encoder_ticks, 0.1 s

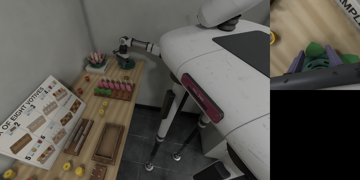R joints 16 81 -82 68 92 -88 -70, 818 241 42, -12 22 -97, 86 51 1, 57. Torso joints 663. Base. Camera -153 407 768, 65 -20 -74, -30 -95 0
2235,2967,1115,2827,3095,1044,1254,57,663,0,0,2048

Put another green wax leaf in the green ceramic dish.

2245,2981,1131,2855,3102,1026,1286,57,663,0,0,2048
